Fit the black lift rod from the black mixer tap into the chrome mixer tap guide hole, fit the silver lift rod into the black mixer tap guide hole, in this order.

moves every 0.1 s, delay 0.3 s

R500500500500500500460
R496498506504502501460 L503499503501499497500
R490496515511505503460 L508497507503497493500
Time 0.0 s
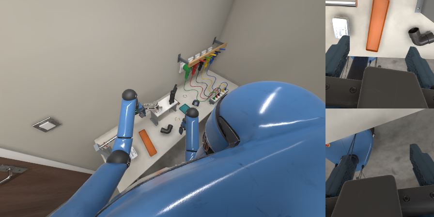C554 R546696342500600500585500553094e539652263 L456665349500600500585500553094e452630273

R483495523517509503500 L513495511505496488500
R478493529521513504460 L516494515507495484500
R476492531523514504460 L517493517508493482500
R475492531524515504460 L519493518508493481500
R476491532525514504473 L519492518508493481500
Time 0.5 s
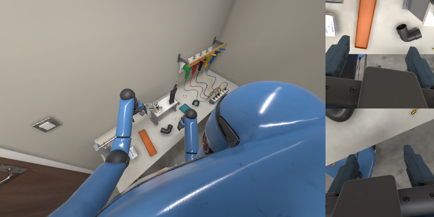C554 R539694351497597523591493541061e539652259 L462663354517598508580482558094e450630273

R477490532526513503500 L519492518508493481500
R478488531527512503500 L519492519508493481500
R479487530527510504500 L518491519509493481500
R481484531527508505500 L517491517508494482500
R483481532528507505500 L515493515507495484500
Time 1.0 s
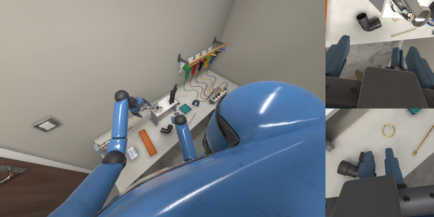C554 R526689369504576565599486510020e544651254 L472659364548584526559448562094e447631272

R486481532528505505500 L511494512506495487500
R489482532526503506500 L508495509504496490500
R493486529519501505500 L505497505502498494500
R497493524512500503500
R500497515506500502500
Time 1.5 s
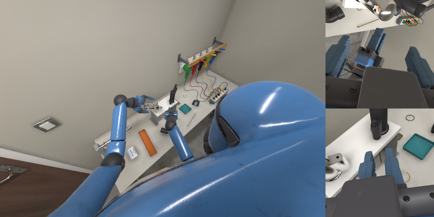C554 R518680385508539592600495494020e546651257 L479655372564565540537428559094e446632270

R500499506
hold
hold
hold
R501500500501500499500
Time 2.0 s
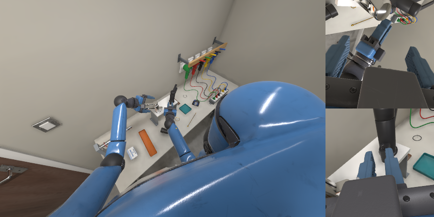C554 R517678394507525597600500493020e543652263 L480655372566563541533426559094e445633270

R502501505504500499500
R502504510507500500500
R503506512509500500500
R503506512509500499500
R502506511509500499500 L500500500
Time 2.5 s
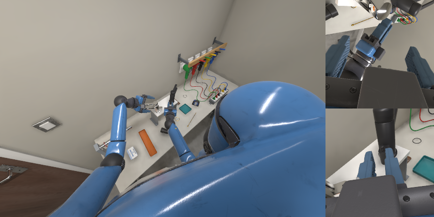C554 R517678396507519598600500493020e542652265 L480655373566563541533426559094e445633270

R502505512510500499500
R501504514508500500500
R501503516504500500500
R501502515502500500500
R501502512
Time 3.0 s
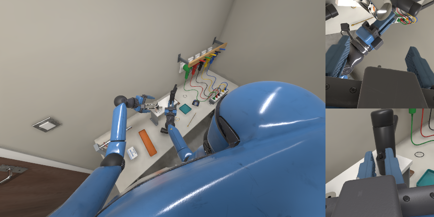C554 R518682403507502600600500493020e539652274 L480655373566563541533426559094e445633270

R501501507
hold
hold
R500500499
hold
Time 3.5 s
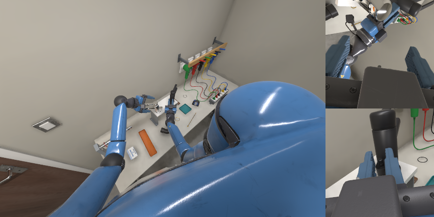C554 R519683409507500600600500493020e537652280 L480655372566563541533426559094e445633270

R500500500500500500480
hold
hold
hold
hold
hold
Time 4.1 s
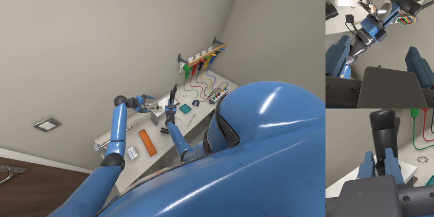C554 R519683409507500600600500493008e537652280 L480655372566563541533426559094e445633270

R500497499
R500487500
R500475500
R500464499
R500456499
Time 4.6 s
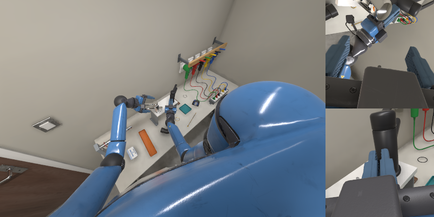C554 R519680408507500600600500493007e537652279 L480655372566563541533426559094e445633270

R500454499
R500453500
R500453500
R500453500
R500453500
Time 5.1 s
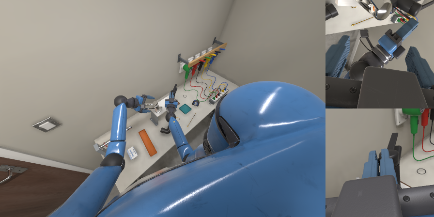C554 R519660408507500600600500493007e539652274 L480655373566563541533426559094e445633270

R499455500500499499500
R496467499500494499500
R493479497500488500500
R492488495500486500500
R492495494500486500500
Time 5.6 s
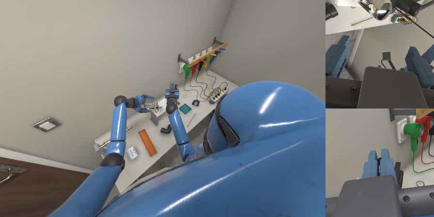C554 R518635408505500600600500495007e538652275 L480655373566563541533426559094e445633270

R491498495500486500500
R491498495501486500500
R491498494501485500500
R490499493500484500500
R487500491500481500500
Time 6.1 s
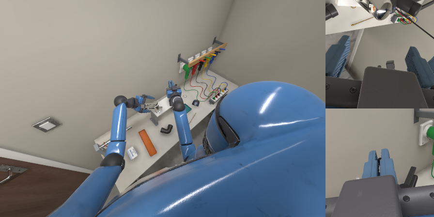C554 R513630405477500597597500523007e539652273 L480655373566563541533426559094e445633270

R485499489500478500500
R485499488500476500500
R484500487500474500500
R484501486500474500500
R485502486500474500500
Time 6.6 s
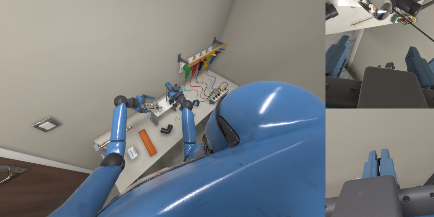C554 R507630401446500584584500554007e540652274 L480655373566563541533426559094e445633270

R486503486500474500500
R488505486500475500500
R490507488500479500500
R494508492499485500500
R496506495499491500500
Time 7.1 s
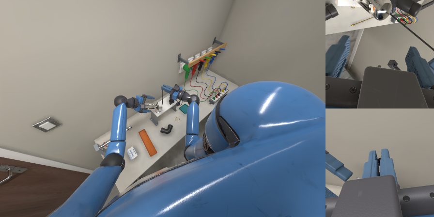C554 R499631393413500549549499587007e541651286 L480655372566563541533426559094e445633270

hold
hold
R500500499500500499500
R501502500
R503504501
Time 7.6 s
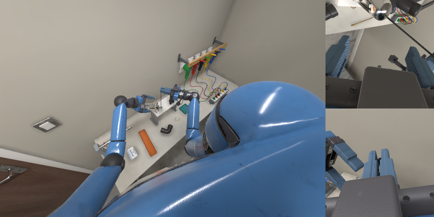C554 R497634390405500531531500595007e543649294 L480655372566563541533426559094e445633270

R502505500
R501505500
R500504500
R500503499
hold
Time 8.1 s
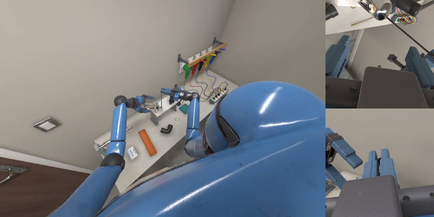C554 R498636390405500531531500595007e543649294 L480655372566563541533426559094e445633270

hold
R500500500
hold
R500502500
R500511500
R500522499
R500532499
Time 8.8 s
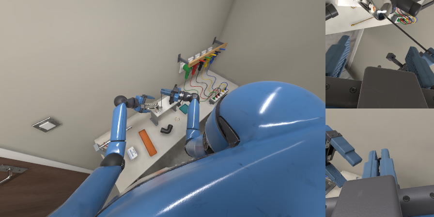C554 R498637390405500531531500595007e543649294 L480655372566563541533426559094e445633270

R500540500
R500545500
R500548500
R501548500
R501546500
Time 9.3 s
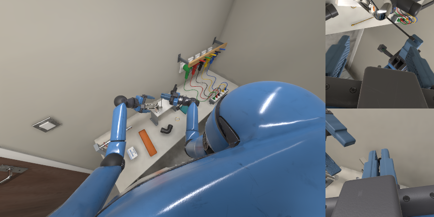C554 R498654390405500531531500595007e543650293 L480655373566563541533426559094e445633270

R500538500
R500529499
R500521499
R501514499
R501506499
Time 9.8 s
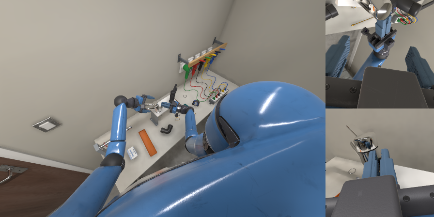C554 R498676390405499531531500595007e543648298 L480655373566563541533426559094e445633270

hold
hold
hold
R501501499499500500514
R501501499499500500513
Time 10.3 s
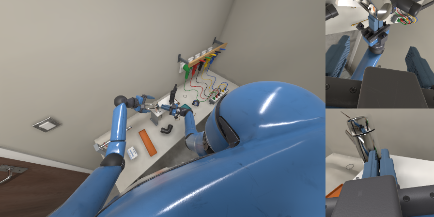C554 R498683390405500531531500595007e544647301 L480655373566563541533426559094e446633270

hold
hold
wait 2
R502499500 L500500499
R510496498 L499499489501502499500
R517491494500499499500 L498497477502505498500
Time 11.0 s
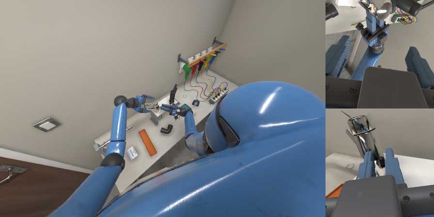C554 R498683390405500531531500595020e544647301 L480655373566563541533426559094e446633270

R517483487500497494500 L497495467502506497500
R512475480499494488500 L498495460502507496500
R502468476499491484500 L506497457503511496500
R493464474499489482500 L515499456503514496500
R487463474498489482500 L518500457503516497500
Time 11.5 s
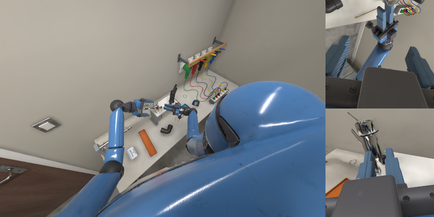C554 R504678386404507528528499596020e545649296 L479653361571559538535424555094e444637263

R485463476498490482500 L518500458503518498500
R486464477499490484500 L514500459503518499500
R488467478499491486500 L509499462502517499500
R492473482499493489500 L506499469501513499500
R495480487499495493500 L504499479501508499500
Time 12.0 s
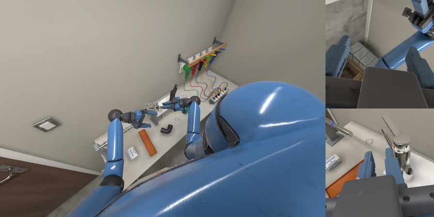C554 R499656371410542508507495600020e542651289 L487653335583554517545419536094e445645249

R497490494499497496500 L502499489
hold
L500500501500501500500
R500500500 L500500501
hold
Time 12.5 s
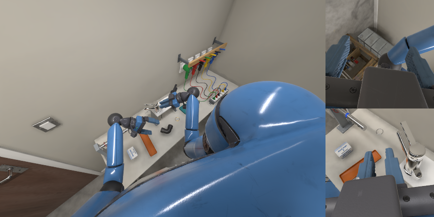C554 R496648365416554501499496600020e541650292 L489653325585552507549417529094e446647245

hold
hold
R500499499
L500500499
R500499500
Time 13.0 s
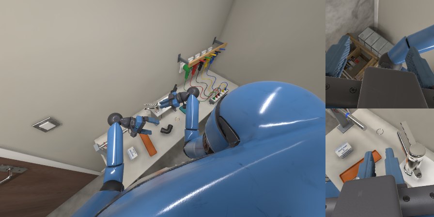C554 R496648365416554501499496600020e541650292 L489653325585552507549417528094e446646246

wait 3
B500499501
B500494506
B500487512
L502500501 B500481518
B500475524
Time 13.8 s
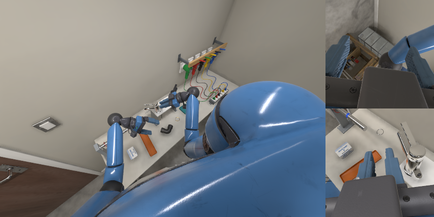C554 R497647365416554501499496600020e542650293 L489653325585552507549417528094e446647246

B500469530
B500464535
B500459539
R500500500 B500455543
B501452547
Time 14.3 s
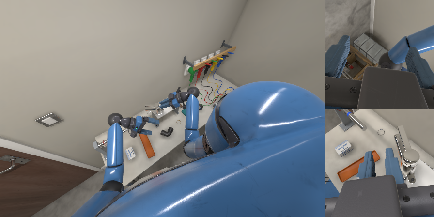C554 R496647365416554501499496600020e541650292 L489653325585552507549417528094e446647246

B501450549
B501448551
B501446552
B501446552
B501447551
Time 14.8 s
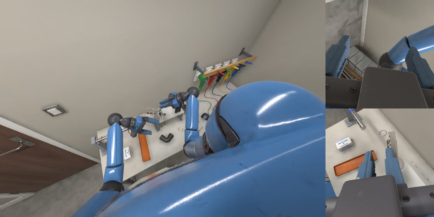C554 R496647365416554501499496600020e541650292 L489653325585552507549417528094e446647246

B501449550
B501450548
B501453545
B500457542
B500461538
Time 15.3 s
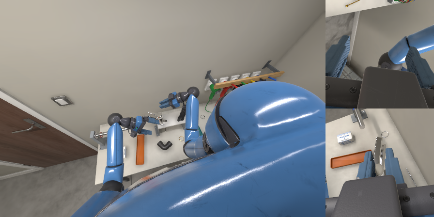C554 R496647365416554501499496600020e541650292 L489653325585553507549417528094e445647245

B500466533
B500471528
B500477523
B500483516
B500490510
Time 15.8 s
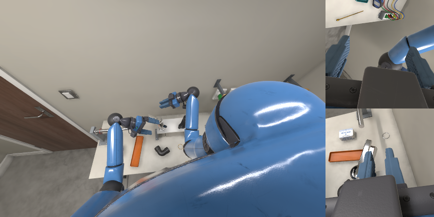C554 R496647365416554501499496600020e540650292 L488653325585553507549418528094e445647245

hold
hold
hold
hold
hold
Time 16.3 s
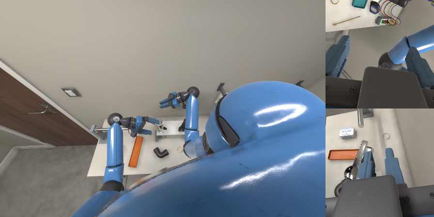C554 R496648365416554501499496600020e541650292 L488653325585553506549418528094e445647245

hold
R503506502494505498497
R505513503488511496500
R507519504485517495500
R510523505485522495500
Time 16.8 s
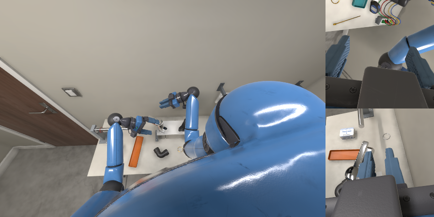C554 R497648365416555502502500600020e541650292 L489653325585553507549417528094e445647245

R513523506487526496500
R516520507488527497500
R516516508488527498500
R515513508487527498500
R512512507485526498500
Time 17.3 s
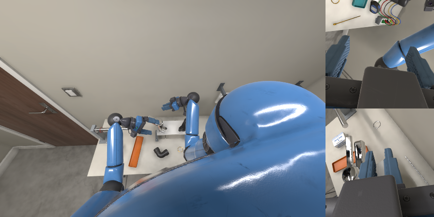C554 R503660369425563520544525587017e541652283 L489653325585552507549417528094e446647245

R510512507485525499500
R510512507485525500500
R509512506484525499500
R508513506483524499500
R508515506484525499500
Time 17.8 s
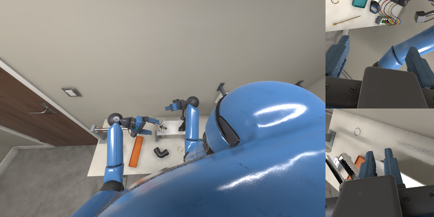C554 R509667372439572534576541550017e540652278 L489653325585552507549417528094e446647245

R508516505485525498500
R507517505485525498500
R506518505485526498500
R506519505486526497500
R507521505488526496500
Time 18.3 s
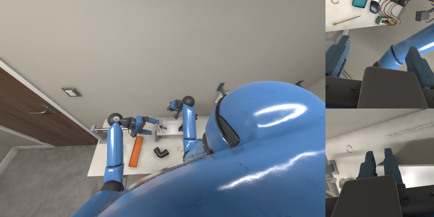C554 R514676376460585534588546489017e539652280 L489653325585553507549417528094e446647245

R507523505489527495500
R506525504489527494500
R506526505490527493500
R506529505492528492500
R506531505494528491500
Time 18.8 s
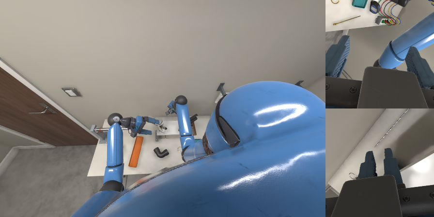C554 R518689379484595527572530437017e538651286 L489653325585553507549417528094e446647245

R507535505496527490500
R508538505498527489500
R509541505500524490500
R509540506502520491500
R509532504502514493500
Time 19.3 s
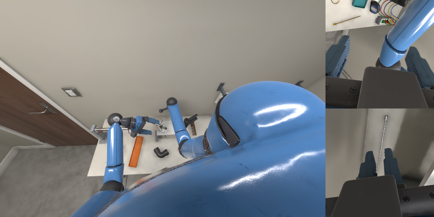C554 R522708382514598517532512406017e534649294 L489653325585553507549417528094e446647245

R508521503502507496500
R505510501501503499500
hold
R500500499
hold
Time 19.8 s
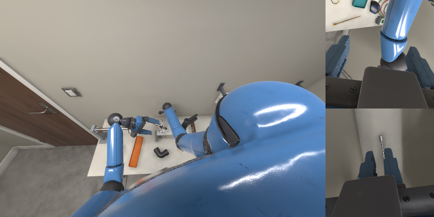C554 R526723384528595515511512401017e531647301 L489653325585553507549417528094e446647245

R501502500
R505511500500501500500
R511521501
R515525502500501500500
R516524504
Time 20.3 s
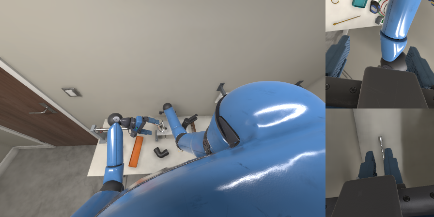C554 R527725384528595514510512401017e531647302 L489653325585552507549417528094e446647245

R512518504
R508511503
R504505501
R501501500
hold
